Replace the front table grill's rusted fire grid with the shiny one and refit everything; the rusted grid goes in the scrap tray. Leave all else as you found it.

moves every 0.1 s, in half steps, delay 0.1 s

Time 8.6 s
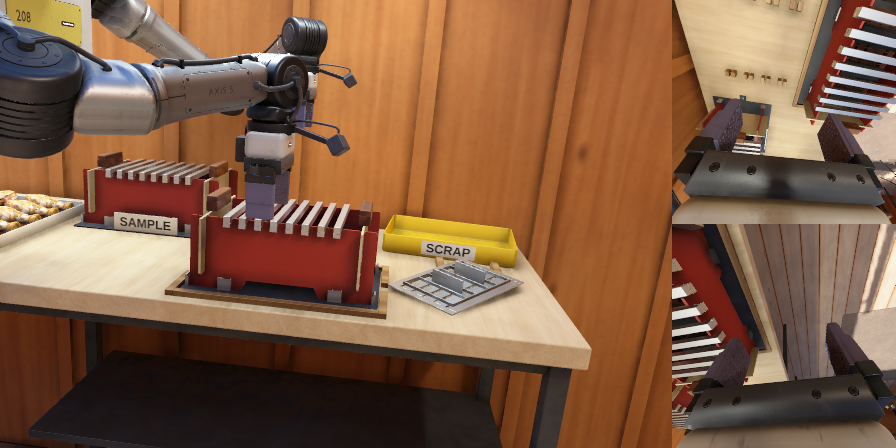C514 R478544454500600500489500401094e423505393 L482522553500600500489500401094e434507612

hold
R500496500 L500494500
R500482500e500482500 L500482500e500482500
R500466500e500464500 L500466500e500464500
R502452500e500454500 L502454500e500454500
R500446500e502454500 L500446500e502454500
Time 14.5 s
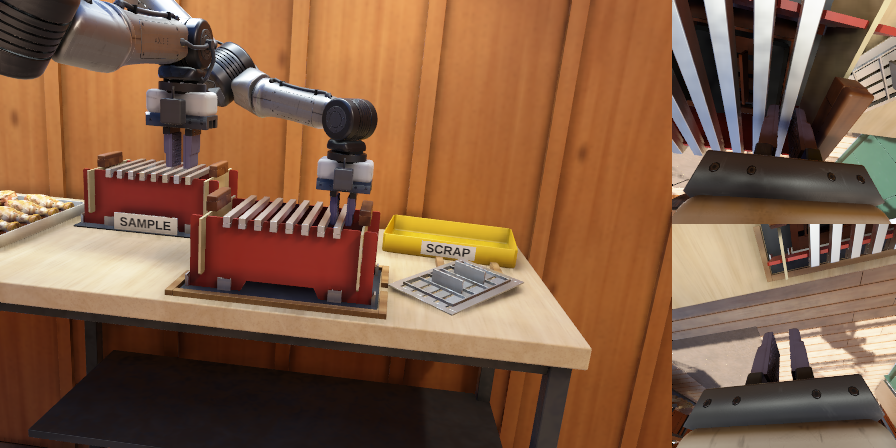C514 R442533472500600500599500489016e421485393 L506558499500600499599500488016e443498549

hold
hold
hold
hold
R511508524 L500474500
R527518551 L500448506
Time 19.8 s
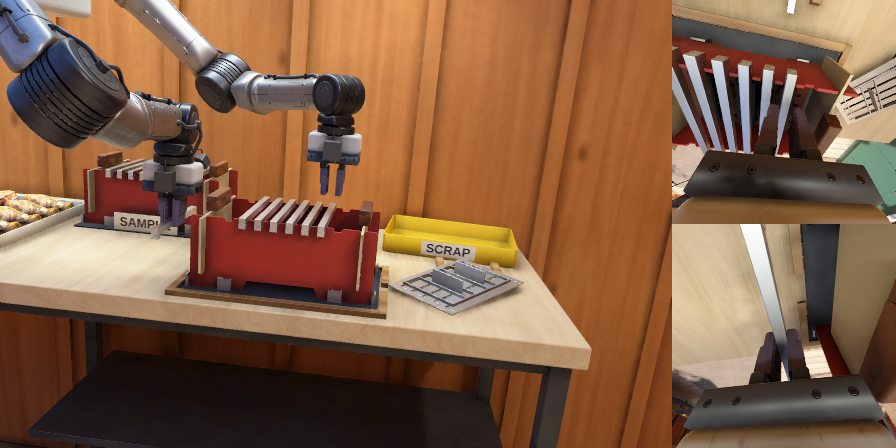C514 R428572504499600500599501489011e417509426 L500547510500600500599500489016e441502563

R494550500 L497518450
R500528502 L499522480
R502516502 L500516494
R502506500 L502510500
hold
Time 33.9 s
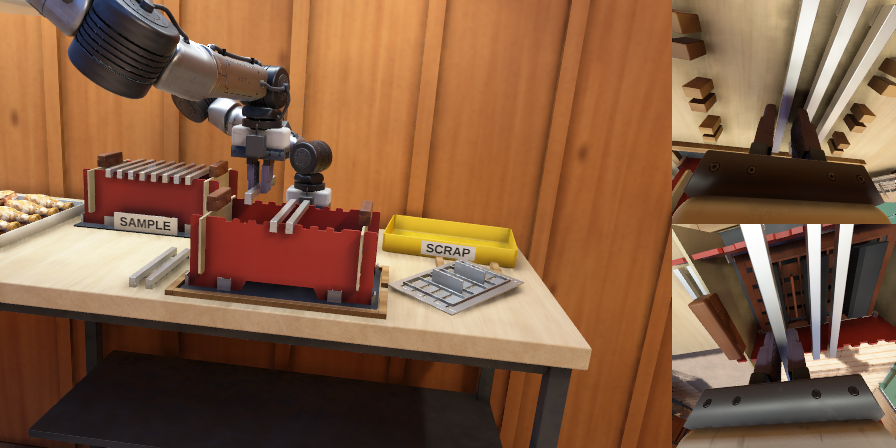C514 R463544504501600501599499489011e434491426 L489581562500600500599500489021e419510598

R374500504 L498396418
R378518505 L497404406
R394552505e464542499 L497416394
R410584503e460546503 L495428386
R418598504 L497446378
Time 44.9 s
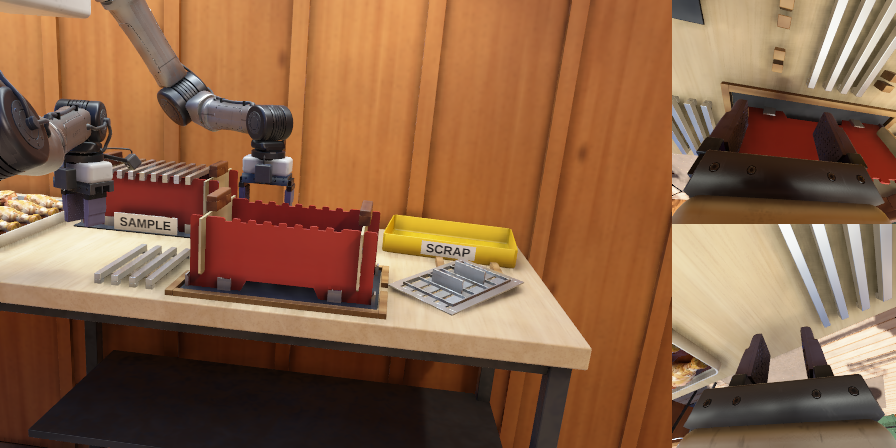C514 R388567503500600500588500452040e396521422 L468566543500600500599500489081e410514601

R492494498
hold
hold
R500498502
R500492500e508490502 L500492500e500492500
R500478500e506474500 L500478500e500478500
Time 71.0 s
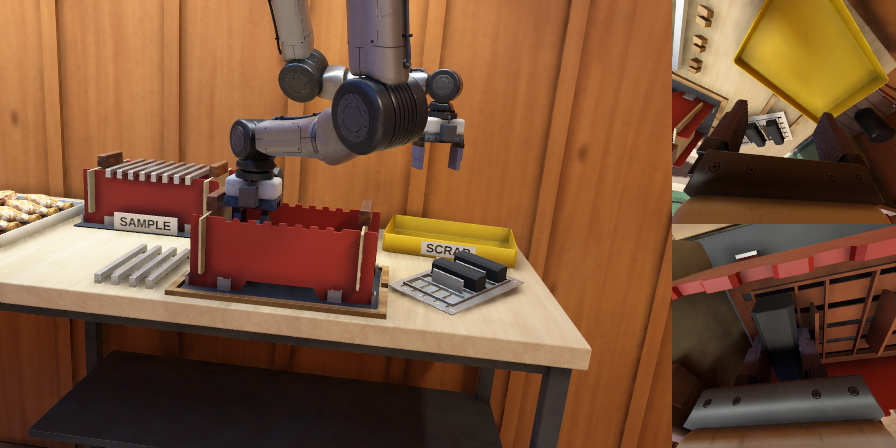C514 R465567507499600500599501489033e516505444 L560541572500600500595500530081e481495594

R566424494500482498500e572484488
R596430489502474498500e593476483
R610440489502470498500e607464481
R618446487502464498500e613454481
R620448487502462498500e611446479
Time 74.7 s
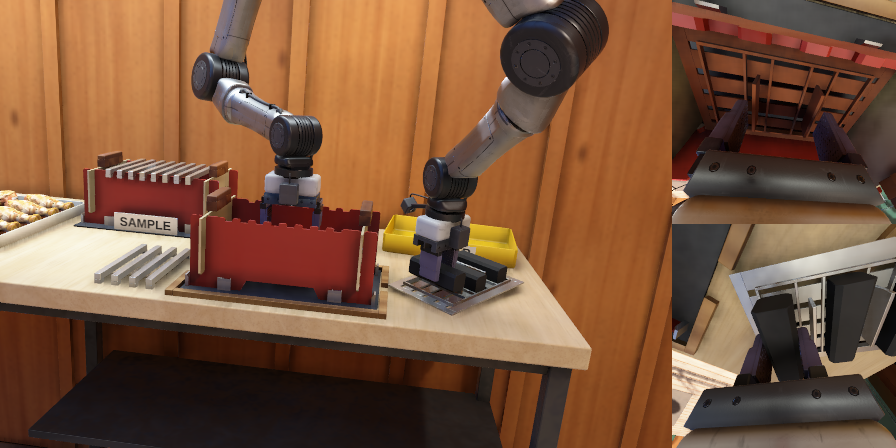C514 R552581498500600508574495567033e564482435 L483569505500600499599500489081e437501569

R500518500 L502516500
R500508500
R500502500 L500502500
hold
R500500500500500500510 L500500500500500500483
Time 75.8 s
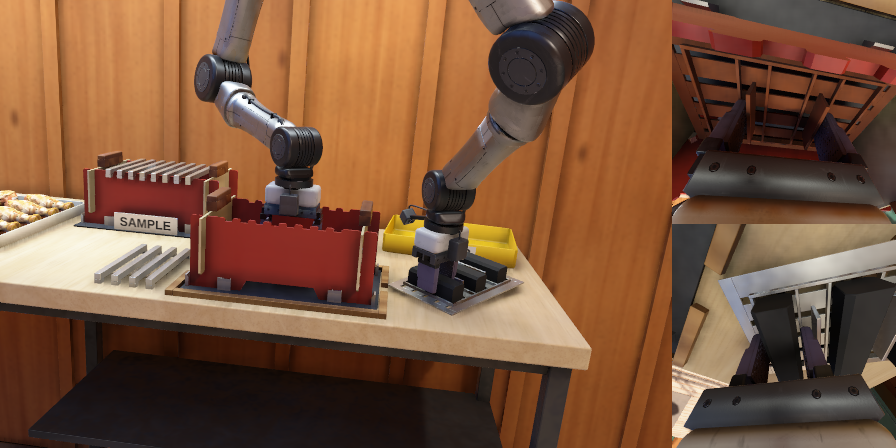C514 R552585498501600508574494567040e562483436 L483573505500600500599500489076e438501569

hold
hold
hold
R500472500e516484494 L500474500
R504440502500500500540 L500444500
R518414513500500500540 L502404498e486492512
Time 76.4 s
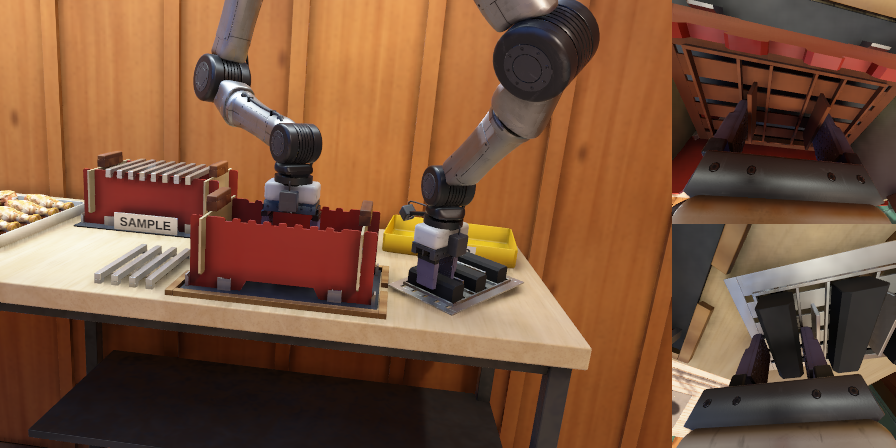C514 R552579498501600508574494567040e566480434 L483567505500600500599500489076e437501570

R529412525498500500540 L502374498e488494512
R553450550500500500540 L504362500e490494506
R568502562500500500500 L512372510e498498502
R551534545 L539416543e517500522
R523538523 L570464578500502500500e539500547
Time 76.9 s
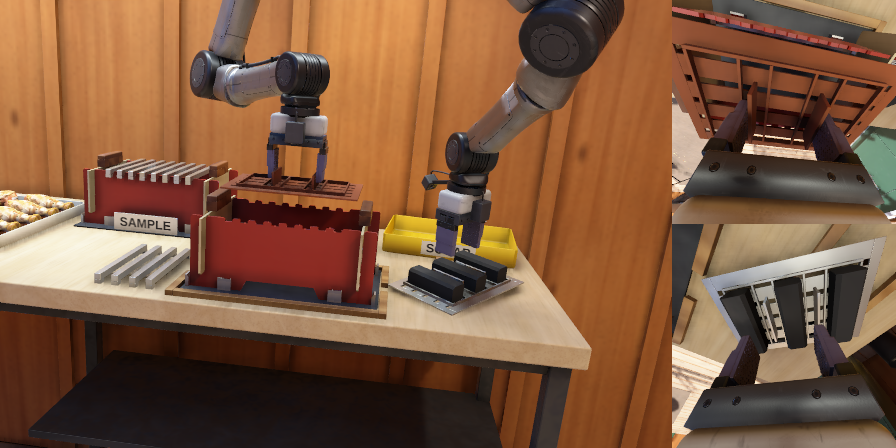C514 R564571509501600507574495567077e571475442 L487538509499600499599500489076e436500573

R506528504 L589492597e550496563
R502514502 L593500599e552492563
R500506500 L591502597e552488560
L591504595502502498500e552486556
L593506593e553486550
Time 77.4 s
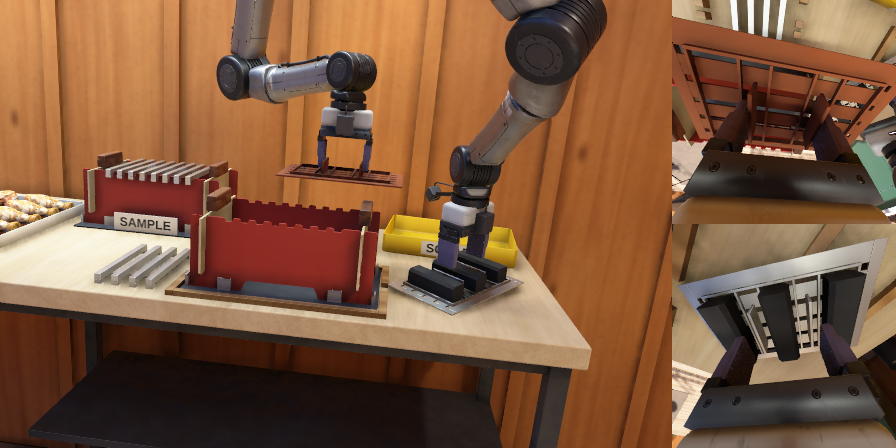C514 R565575510501600507574494567081e569477444 L511539534499600500599501487076e450497589

L597512591500502498500e555488542
L600518587500502498500e559490534
L602522581502504500500e565490526
L604526575502504500500e570492516
L606532571500504498500e572492506
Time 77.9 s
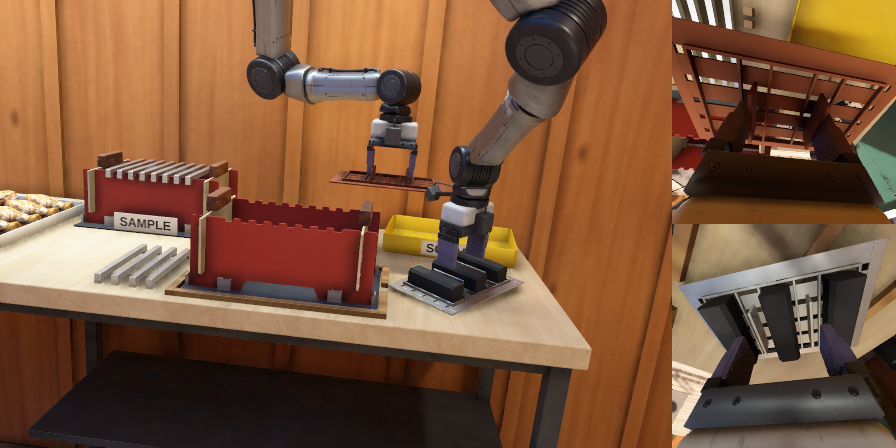C514 R565575510501600508574494567081e569477444 L538545557499600500599501483076e467495597

L606536567e576494500
L608536565500502498500e582492494
L608536565502504500500e588490488
L604538563502506500500e591486481
L587550552e583488474
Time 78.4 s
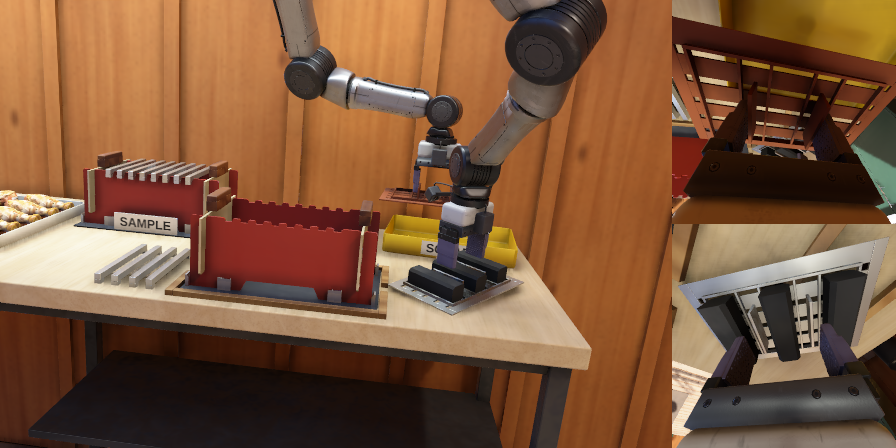C514 R565575510501600507574494567081e569477444 L566557574499600500598501479076e489492594

L563560536e569492468
L531556519e547498469
L512540506e525500479
L502522502
L500510500
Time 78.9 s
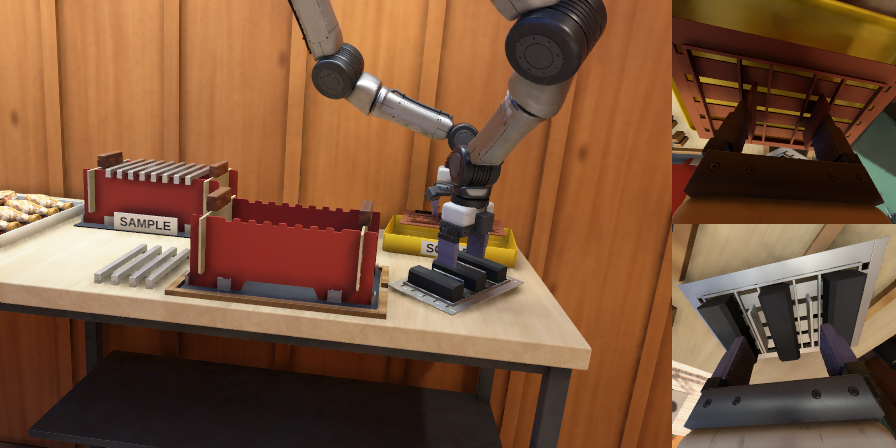C514 R565575510501600507574494567081e569477444 L575571579500600500598500479076e501491587

hold
hold
hold
hold
R502510502 L502510502
R502520502 L502526502498502500500
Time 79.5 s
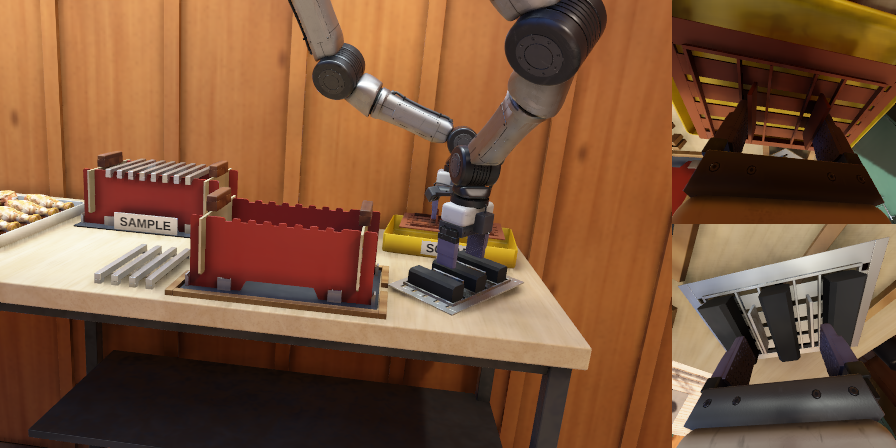C514 R565575510501600507574494567081e568477444 L575572579500600500598500479076e501491586

R502526502 L502534500
R502526502 L502534500
R502522504 L502532500
R500518502 L500526502
R502514502 L502518502
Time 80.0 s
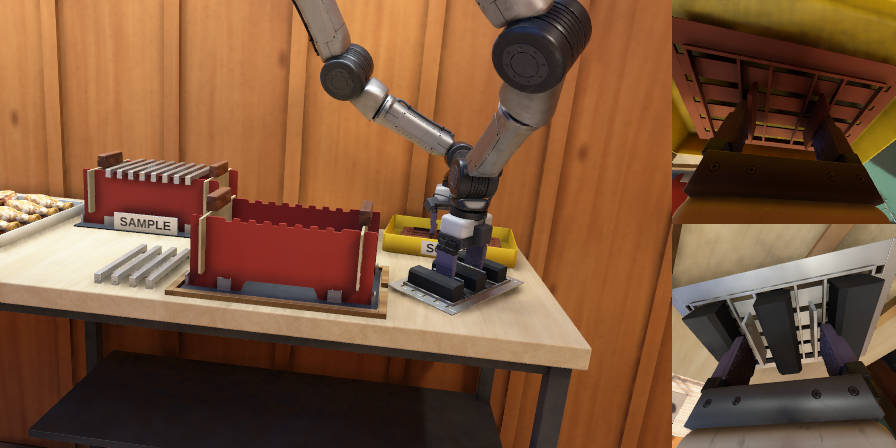C514 R565582510501600507574494567081e565480447 L575583579500600499598500478076e507491580

R502512502 L502510500
L502502500
L500498502
L502496502
R502500500498498500483 L502502502500500500510
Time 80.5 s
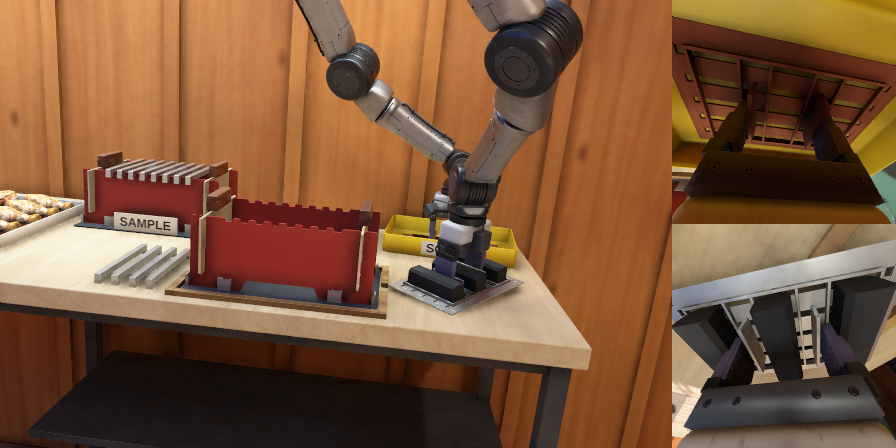C514 R565584510501600508574494567081e564481448 L575586579500600500598500478076e509491578

L502502500500500500506
R502500502500500500500
L500502500
hold
R500500500
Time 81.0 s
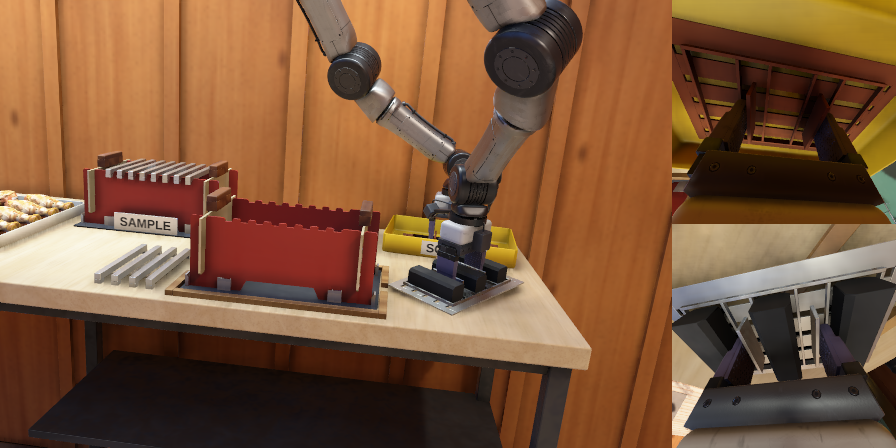C514 R565584510501600507574495567076e564481449 L575586579500600499598500478082e509491577

hold
hold
hold
R500472500 L500472500
R500442500 L498440500500500500460
R498406506500502498500 L488412496500496500460
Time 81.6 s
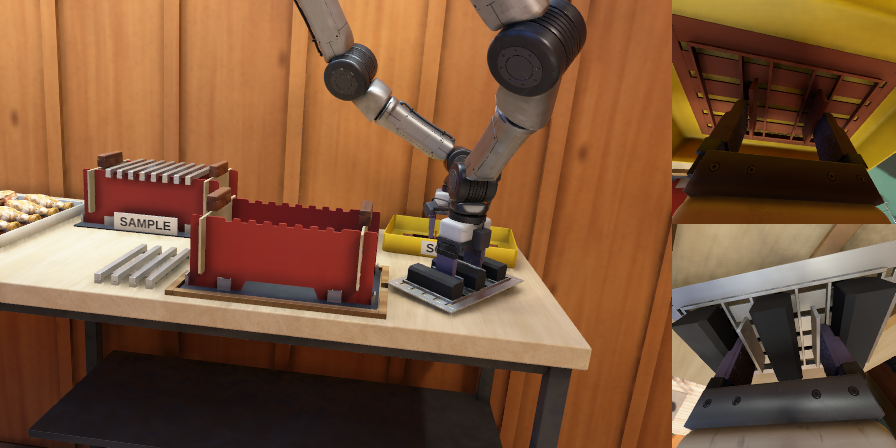C514 R565579510500600506574495567076e567479446 L575580579500600500598500478082e504492582

R494378506502504500500e551446461 L480396487500492500460e434502562
R486364502502506500500e553440461 L471394481500488500500e440498556
R480360499500506500500e545442465 L467402481500488500500
R458372501500512500500e531458475 L470424483500490502460
R432390500500520502500e514478486 L480452489500492502460
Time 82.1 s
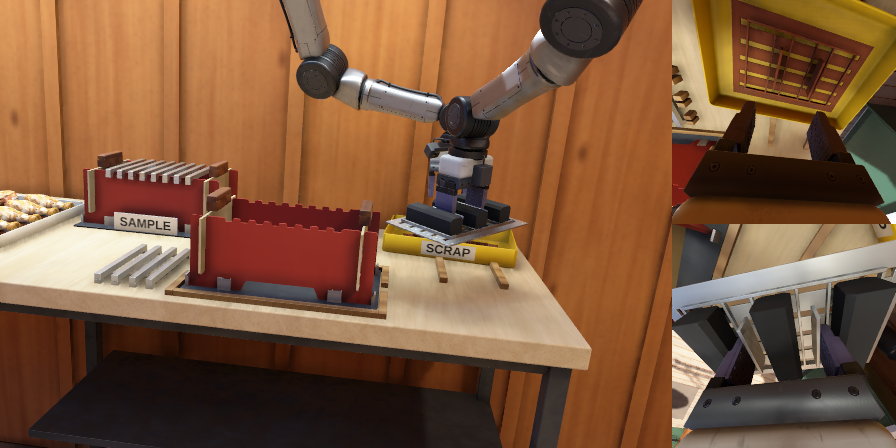C514 R559547510502600506578495562076e578466436 L568554575501600500599500487056e490492595

R404426495498524502500e494508498 L490476494500496500466
R384462495498526502500e474536509
R372486494500532502500e458556517
R374490494498540502500e447564519
R374490492498542504500e437566520
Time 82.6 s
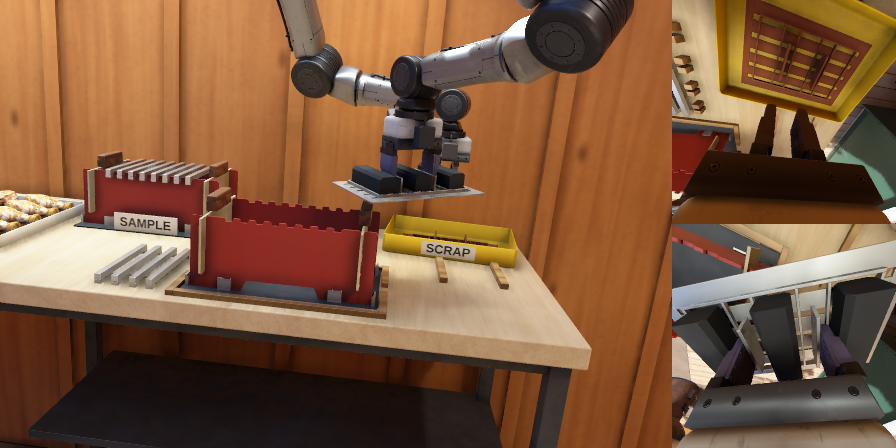C514 R529538508502600504593497536076e570476438 L566551574501600500599500489022e488492596

R368490492498540504500e429568524
R362492490498538504500e419568526
R362492490498538504500e409568525
R374492492496536502500e405560519
R392492493496532502500e412550516
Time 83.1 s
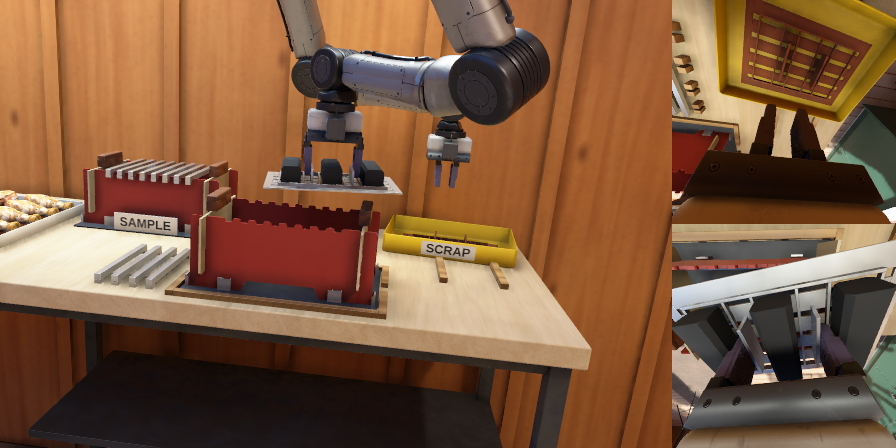C514 R494538506501600500600499499076e547494444 L566551574500600500599500489022e488492596

R426504496498522504500e438532508
R462520497e470516501
R490522500e490504498
R500512500e498500498
Re500498498
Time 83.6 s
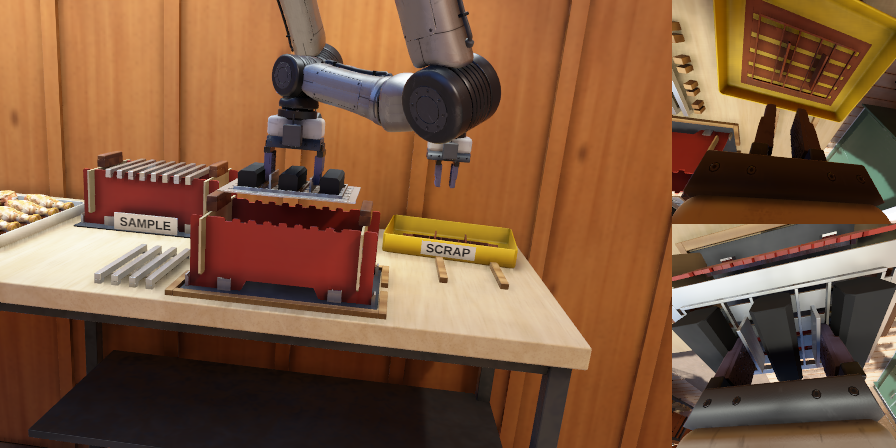C514 R483543505500600499599500489076e538499444 L566551574501600500599500489022e488492596

hold
hold
R500494500
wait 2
R500510502502502498500
R502530502
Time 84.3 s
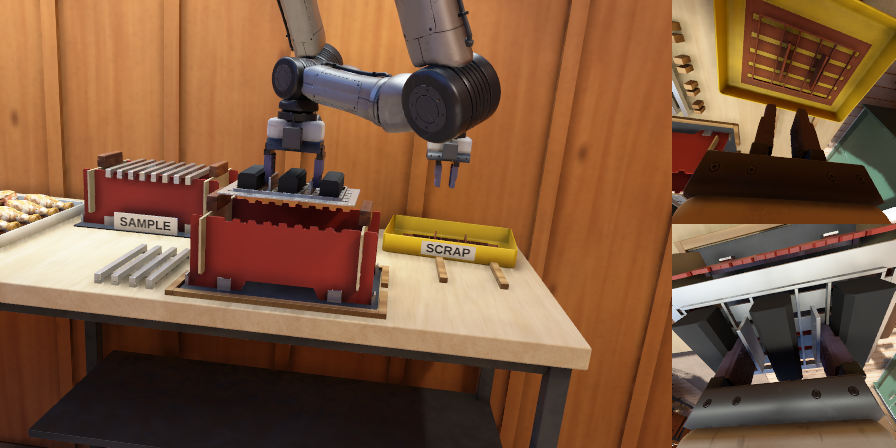C514 R483545505500600500599500489076e537499444 L566551574501600500599500489022e488492595

R500542500
R500544500e496502498
R500546500e496504500
R502546500e492504500
R500546500e490504500
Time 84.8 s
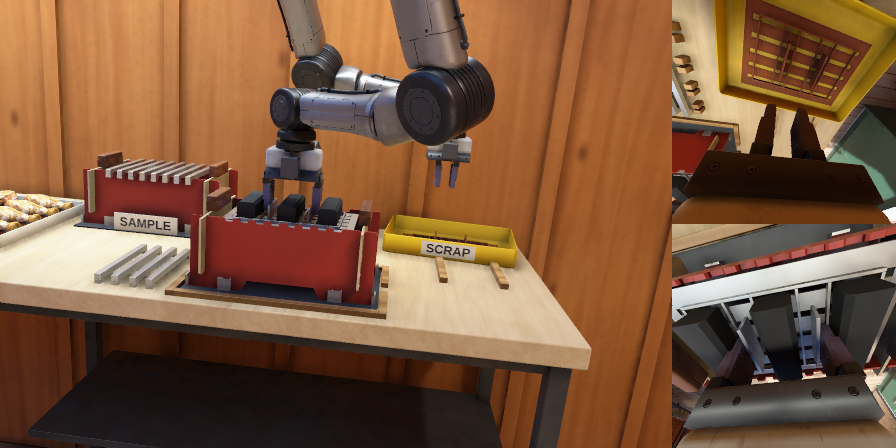C514 R484559505500600500599500489076e535500443 L566551574501600500599500489022e488492596

R500546500e488504502
R500542500e488504504
R500534500e490504504
R500524502e492502504
R500522502500500500510e494502504
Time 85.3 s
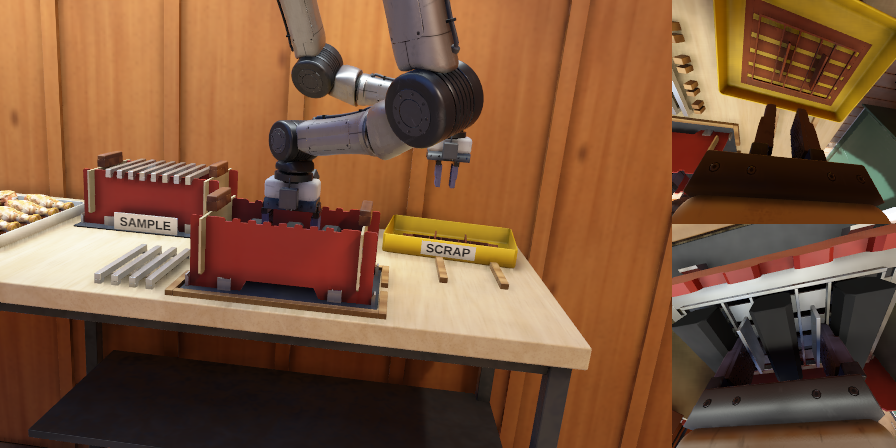C514 R483571505500600500599500488076e532501444 L566551574501600500599500489022e488492596

R500510500500500500506
R500502498
hold
hold
hold
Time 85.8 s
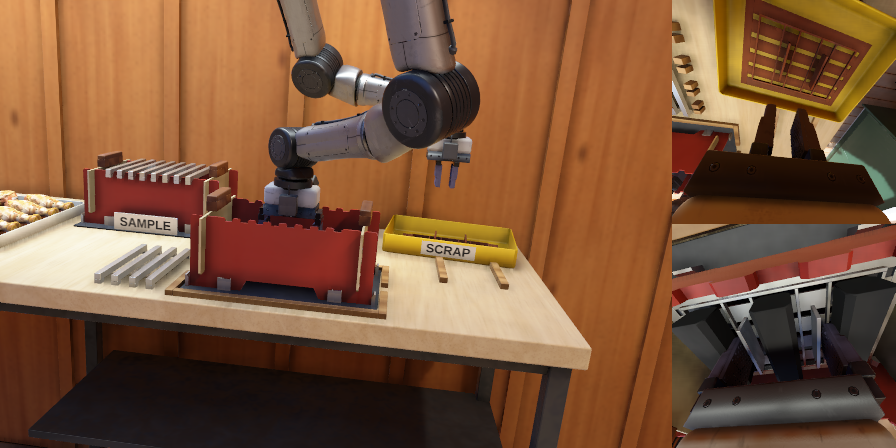C514 R483573505500600500599500489082e531501444 L566551574501600500599500489022e488492595

hold
hold
R500476500
R502450500500500500460
R510420504500500500460
R518400509500500500460e536486503
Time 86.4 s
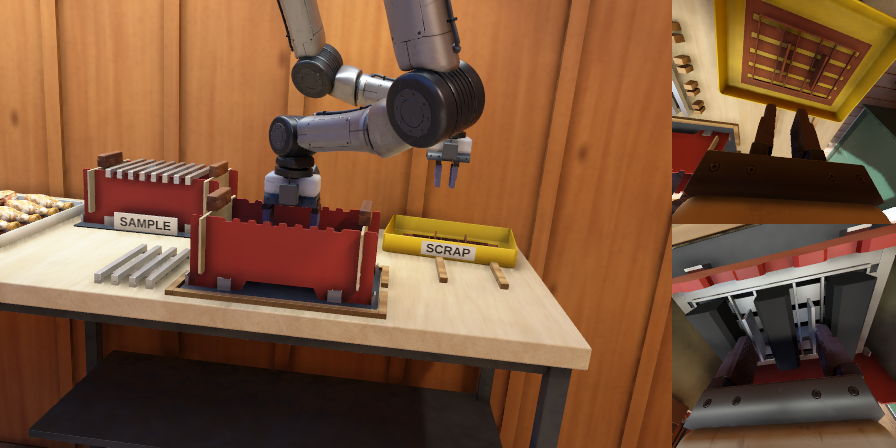C514 R484563505500600500599500488064e534500443 L566551574501600500599499489022e488492596

R524402511500500500460e538484509
R524420511498498500467e530486511
R518446509e520490511
R510468506e512494508
R506484502
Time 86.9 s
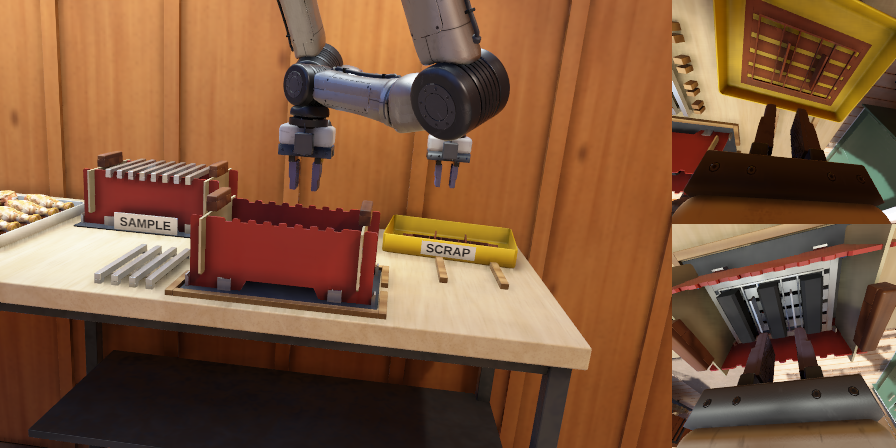C514 R489544508500600500599500489022e541497445 L566551574501600500599499489022e488492596

hold
R500500500
hold
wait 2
B497501498
B491504494
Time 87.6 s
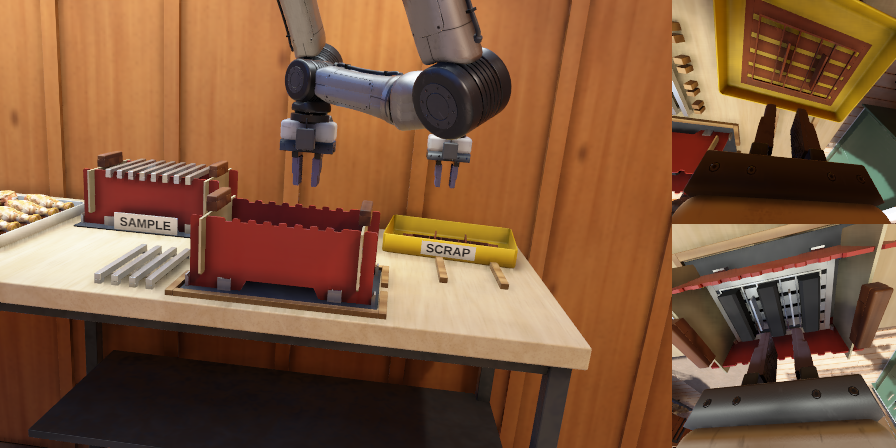C514 R489544508500600500599500489022e541497445 L566551574501600500599499489022e488492595

B481509489
B471513483
B461516477
B453519471
B447521468
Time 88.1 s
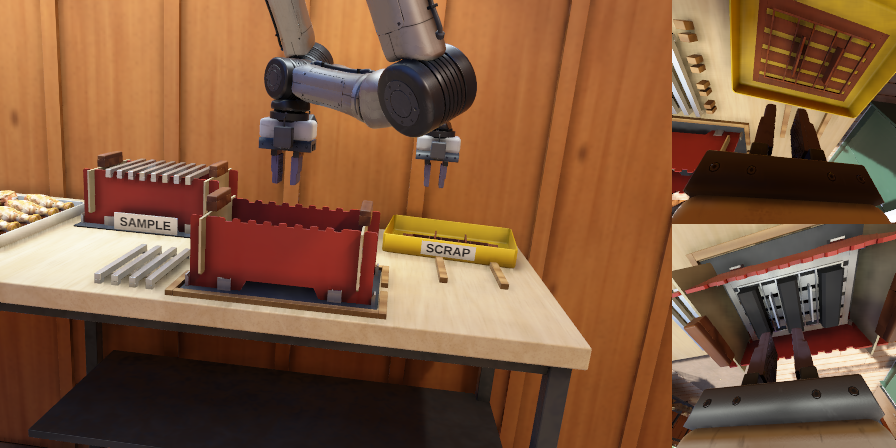C514 R475544508500600500599500483022e519497442 L556551570501600500599500483022e477492596

B441521465
B437520463
B435519462
B435518462
B437515464
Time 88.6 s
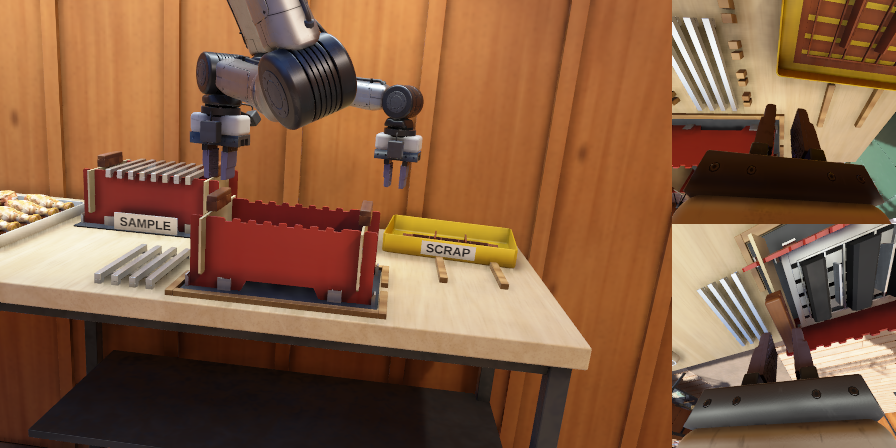C514 R442544510500600500595500470022e477497438 L531551560500600500595500470022e456492596

B441512466
B448510470
B455507473
B463504479
B472503484
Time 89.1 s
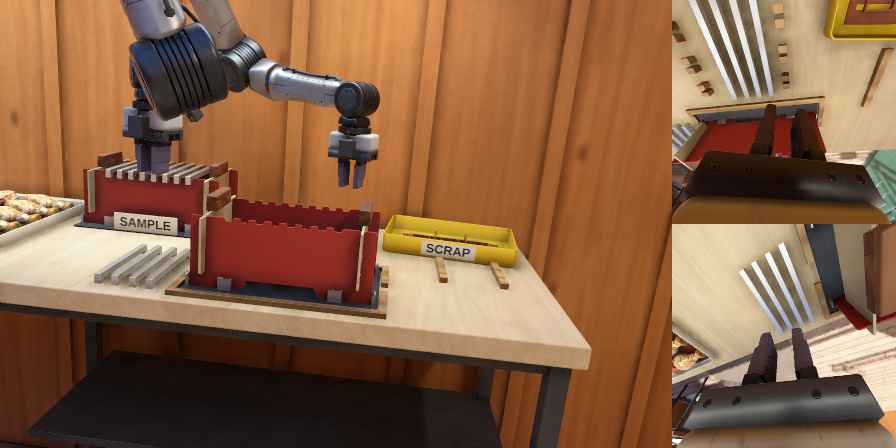C514 R414544511500600500591500459022e443497435 L508551550501600500591500459022e439492594

B483502490
hold
hold
hold
hold
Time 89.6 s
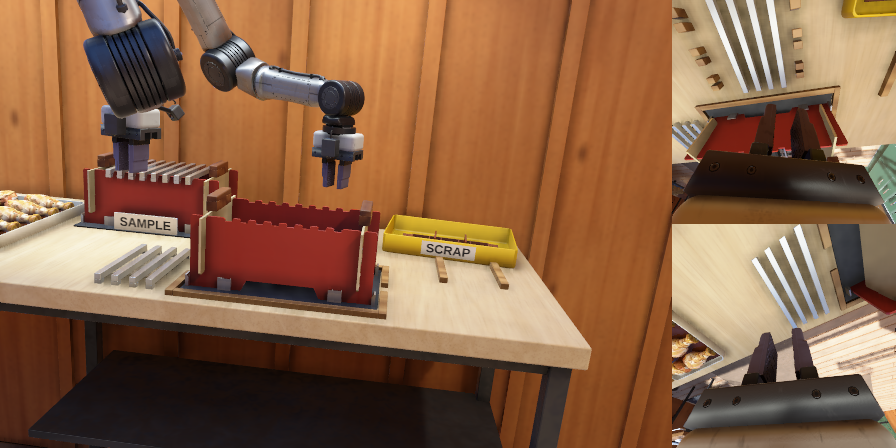C514 R409544511500600500590500457022e437497434 L504551548501600500590499457022e437492594

L498500500500500502500
L500500500
hold
hold
hold
R500504500 L498502502
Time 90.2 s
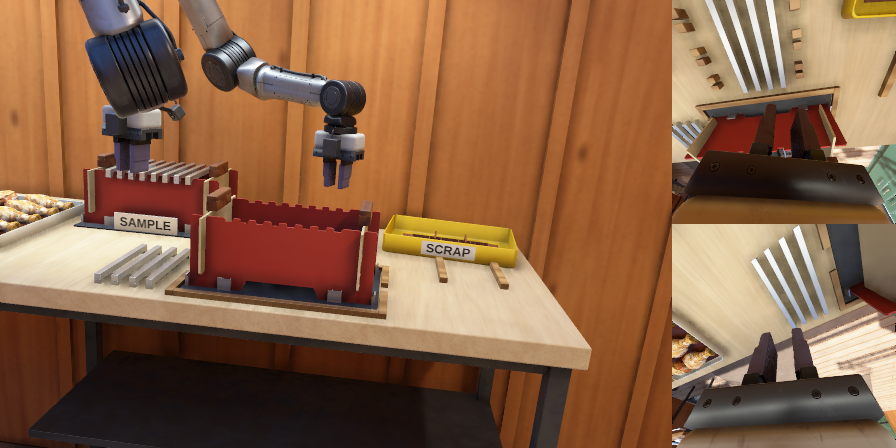C514 R409544511500600500590500457022e437497434 L504551548500600500590500457022e437492594

R496524498500492500500 L484518512500492500500
R490550494500484500500 L465538525500484500500
R484584490500476500500 L441564540500476500500
R482608485500468500500 L429580552500470500500
R480612485500464500500e492504512 L422586556500466500500
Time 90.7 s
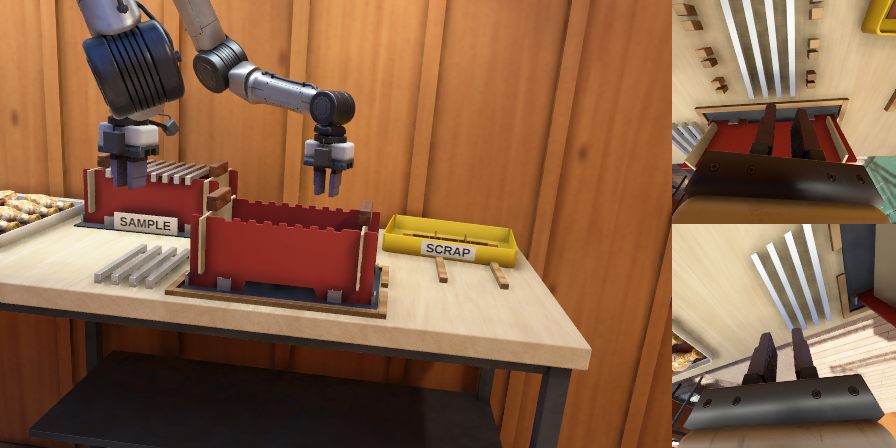C514 R407557509500600499595499470022e435498435 L495561555500600500595500469022e426495597

R482600487502466500500e493504518 L429580552500468498500
R492580492502480500500 L451568537500480500500
R496558496 L476554517500490500500
R500536496 L494534502
R500520498 L498520500
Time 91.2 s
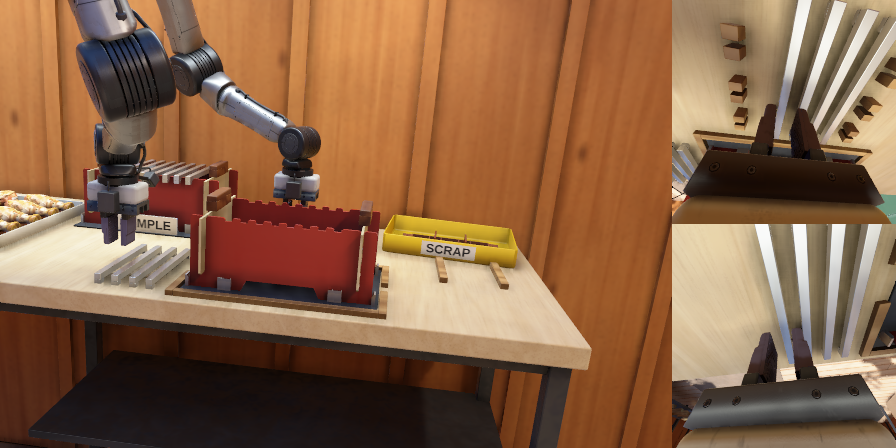C514 R404580507500600500599500489022e432500438 L482580564500600500599500489022e416497597

L500508500
R500500502 L502502500
hold
hold
R500500500 L500518500
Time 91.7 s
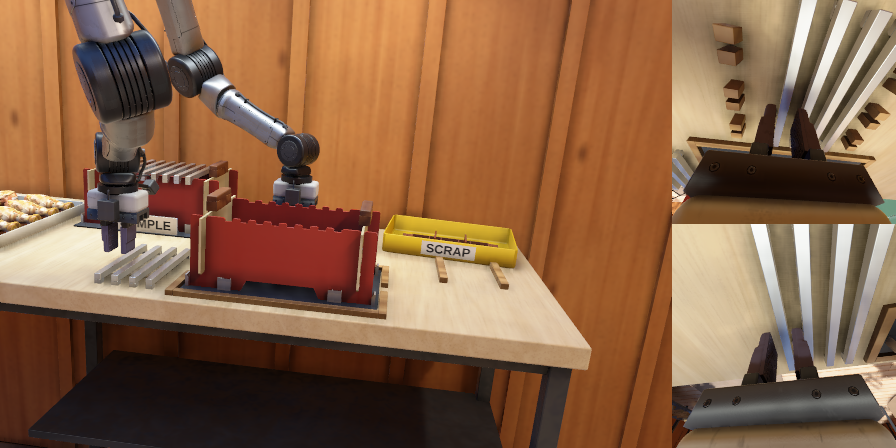C514 R403581507500600500599500489022e431500438 L482581564500600500599500489022e417497596

L502534500
L500534498
L500526500
hold
L500504502
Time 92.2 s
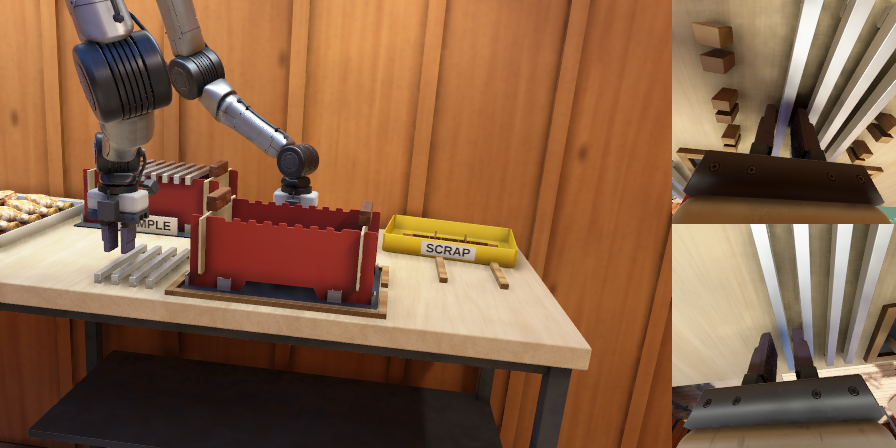C514 R403581507500600500599500489022e431500438 L482588564500600500599500489022e418499592

hold
L500500500500500500485
hold
L500502500
L500502500
hold
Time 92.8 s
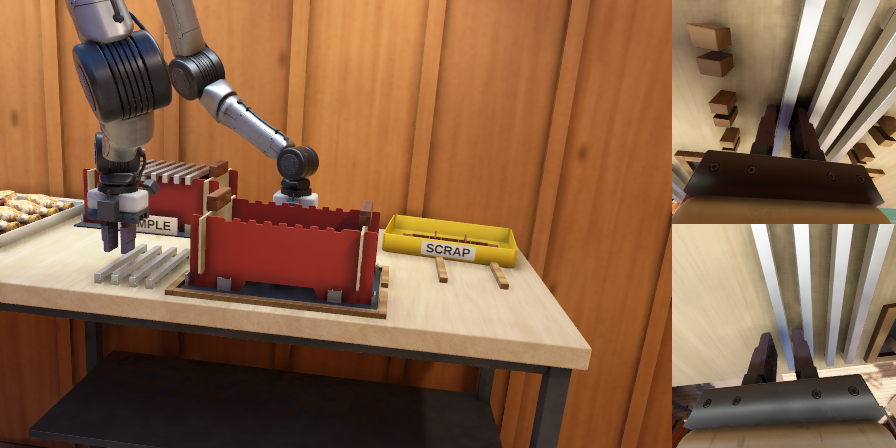C514 R403581507500600500599500489022e431500438 L482589564500600500599500489012e419499592

hold
hold
hold
L500476500e497492520
L500448496
L502416486
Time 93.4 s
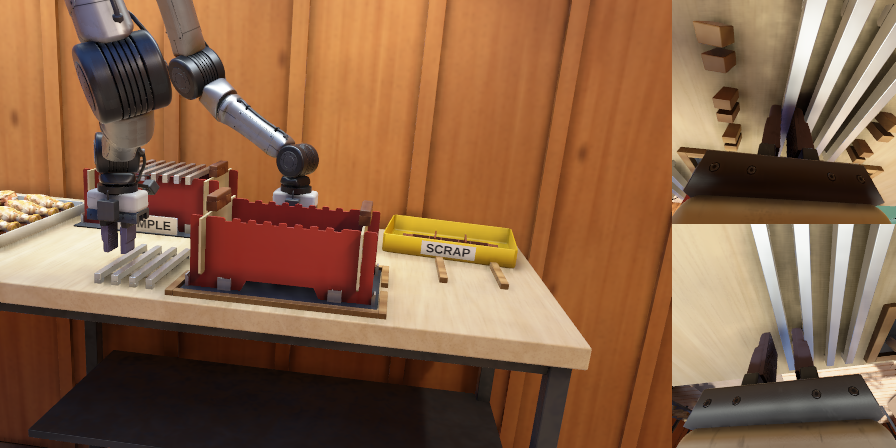C514 R403581507500600500599500489022e431500438 L482583564500600500599500489011e418498596

L503394468
L505384452
L508388442e510494506
L508404424e522502485
L509422406e531512459
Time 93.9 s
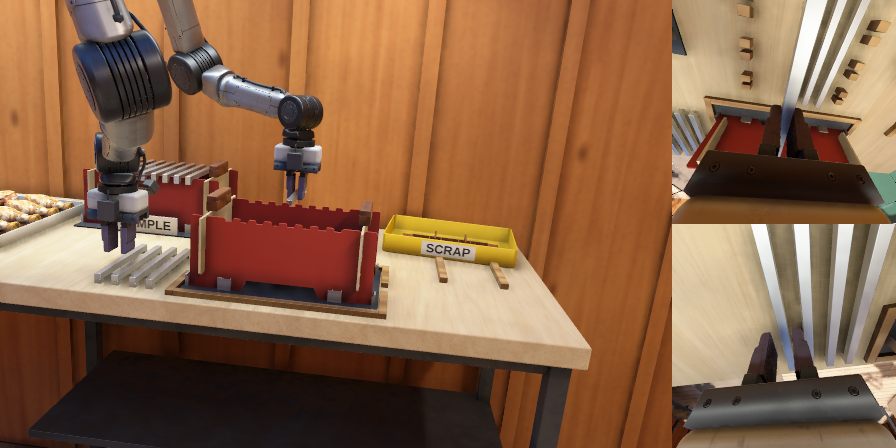C514 R403581507500600500599500489022e431500438 L483555551500600500599500489011e418496599

L509450386e536522433
L511472378e536522415
L512484374e537520405
L512486374e537514403
L509488378e535508405
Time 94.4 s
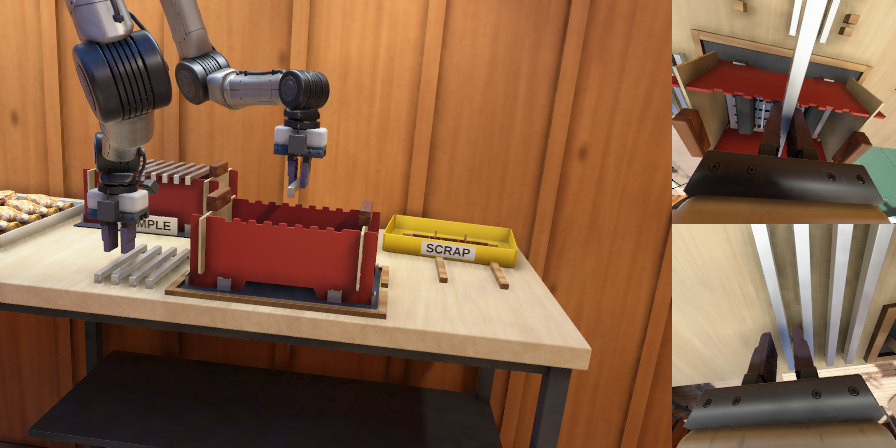C514 R403581507500600500599500489022e431500438 L485547519500600500599500489011e427501576

L507492392e528500415
L506508426
L503522462
L500524488
L500516498
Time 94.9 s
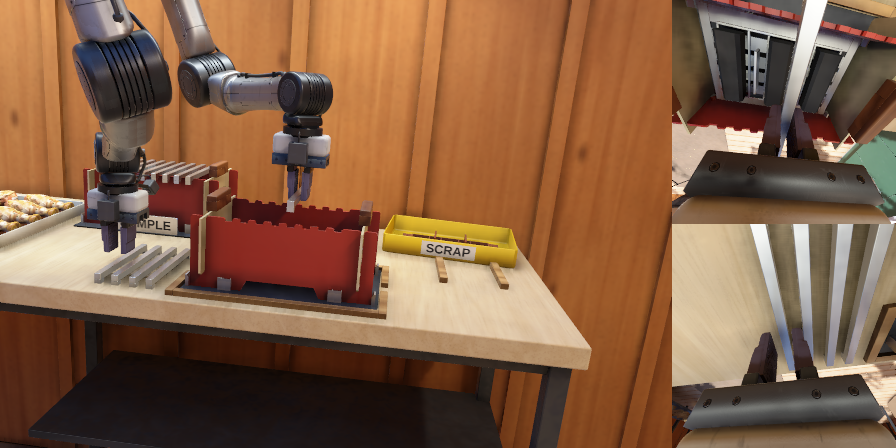C514 R403581507500600500599500489022e431500438 L486550501500600500599500489011e431501562

L500508500
hold
hold
hold
R500518500 L500516500
R500536500 L502532502
